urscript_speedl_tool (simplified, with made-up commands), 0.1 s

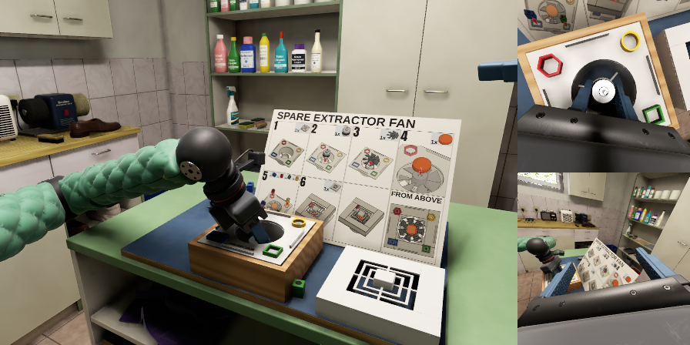R 322 -2 454, -54 7 84, 77 -37 52, 110. L -5 326 568, 40 88 24, 52 0 -86, 40. Camera 1263, -1 32 95, 100 2 0

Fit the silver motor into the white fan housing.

right: speedl(in_tool([0.002, -0.001, -0.003, 0.00, 0.00, 0.00]), a=5)
right: rq_move(0)
left: speedl(in_tool([-0.015, 0.002, 0.032, 0.02, -0.04, 0.01]), a=5)
left: rq_move(254)
